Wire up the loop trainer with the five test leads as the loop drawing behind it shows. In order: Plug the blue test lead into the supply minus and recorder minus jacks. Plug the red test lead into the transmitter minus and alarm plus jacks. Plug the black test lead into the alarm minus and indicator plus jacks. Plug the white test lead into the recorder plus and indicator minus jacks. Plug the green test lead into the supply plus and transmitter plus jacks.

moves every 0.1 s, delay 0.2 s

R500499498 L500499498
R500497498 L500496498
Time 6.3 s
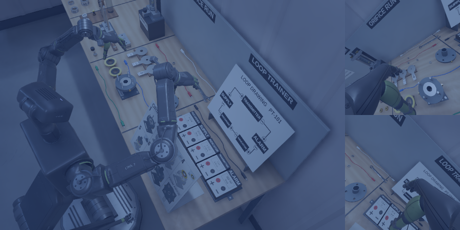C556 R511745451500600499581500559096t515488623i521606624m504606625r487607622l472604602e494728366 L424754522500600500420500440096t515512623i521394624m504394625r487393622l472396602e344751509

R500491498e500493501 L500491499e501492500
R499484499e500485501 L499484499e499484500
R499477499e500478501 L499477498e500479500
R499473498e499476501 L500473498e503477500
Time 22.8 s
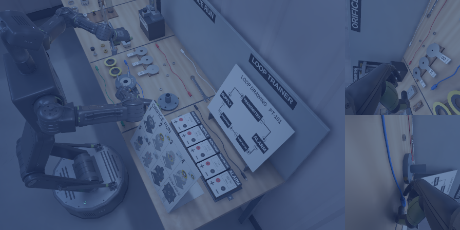C556 R475823468541571443585494553016t515525606i517569608m506543574r490540566l478539560e458745423 L428772562477585547411500455017t517475607i517431608m506456575r490460566l479461560e355738572

hold
Rt504499501
Rt505499502
R500503498t504504501i500495500
R500505498t503504501
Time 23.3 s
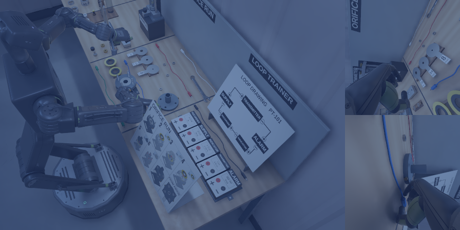C556 R475823468540572443585494553016t515525605i517569607m506543574r490540566l478539560e458746422 L428772562477585547411500455017t517475607i517431608m506456575r490460566l479461560e355738572

Ri501495500
R499506497i501495500
R499506497
Rt503503500
Rt503498500i501495500
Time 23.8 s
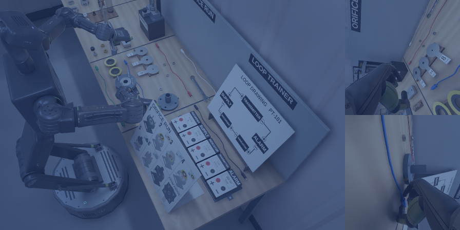C556 R475823468541572443585494553013t514527606i517566607m506543574r490540566l478539560e458746422 L428772562477585547411500455017t517475607i517431608m506456575r490460566l479461560e355738572

hold
hold
Rt503503500i501497499
Rt503510497i501491496m500500497r500500497l500500498
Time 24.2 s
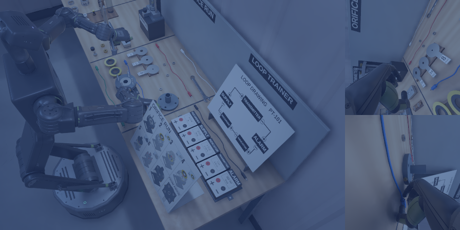C556 R476823468541572444585493553012t515527605i518564607m506543574r490540566l478539560e458746422 L428772562477585547411500455017t517475607i517431608m506456575r490460566l479461560e355738572

Rt504517494i503485492l501500497
Rt504517494i503485493m500500497r500500497
Ri502487495m500500497r500500497l501501497
Rt504514495i502487495m500500497r500500497
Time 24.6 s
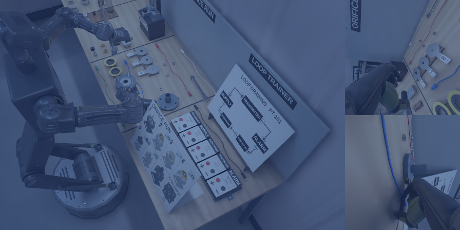C556 R475824468541572443585494553004t515533603i519560604m507543572r490540564l479539558e458747422 L428772562477585547411500455017t517475607i517431608m506456575r490460566l479461560e355738572

Rt504514493i502486494m500500497r500500497l501501498
Rm500500497r500500497l500500498
Rt504516492i502484493m500500497l500500498
Rm500500497r500501497l500500498
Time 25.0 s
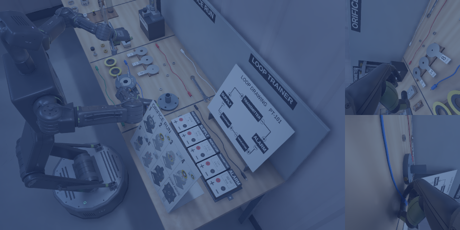C556 R475823468541572443585493553002t516534605i520559605m507543568r490540561l479540555e458747422 L427772562477585547411500455017t517475607i517431608m506456575r490460566l479461560e355738572

hold
R498505497t502510495i501490495r500500499
R499501497t501502499i502497499m500500501r500499501l500500501
R500498497t501498500i502501499
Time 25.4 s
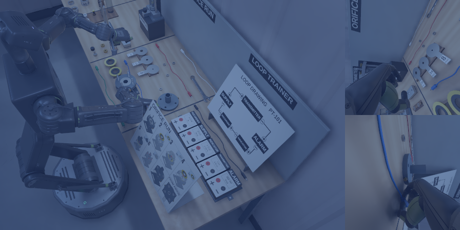C556 R475823468541572444585493553000t516535605i519558606m507543565r490541557l479540552e458747422 L428772562477585547411500455017t517475607i517431608m506456575r490460566l479461560e355738572

Rt500496501i501503499
R499498498t499493500i500507500m500500502r500500501l500500501
R499497499t500490502i499511502m500500505r500500502l500500503
R499495499t500491502i498508502m500500506r499501504l500500503
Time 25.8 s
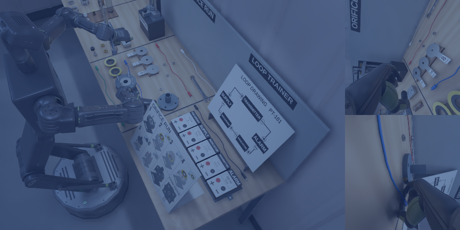C556 R475823468540572443584494553004t517533605i521560605m507543565r491540558l479540553e458746422 L428772562477585547411500455017t517475607i517431608m506456575r490460566l479461560e355738572

R499493499497500498500t500495501i497504502m500500506r499501504l500500503
R499494499496500497500t500499500r500500504
R500500499497500498500m500500502r500499503l500500502
R500505498r500500502
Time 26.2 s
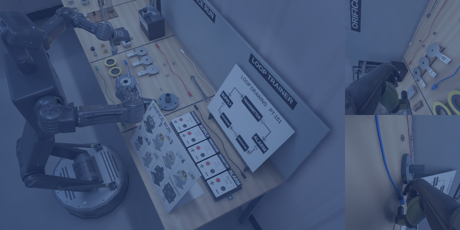C556 R475821468541570442584494553019t517523607i518570607m507543572r490541562l478540556e458745422 L428772562477585547411500455017t517475607i517431608m506456575r490460566l479461560e355738572

R500508498m500500501r500500502
R499507499l501500501
hold
Rt503502501i500497500l501499501
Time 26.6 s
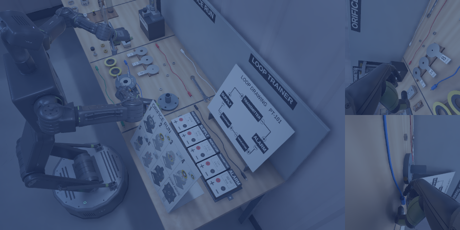C556 R475823468543568440584494553018t516524606i517570608m507543574r490540565l478540558e457747424 L428772562477585547411500455017t517475607i517431608m506456575r490460566l479461560e355738572

Rt503504501i501495500
R500503498
R500504498i501494500
hold
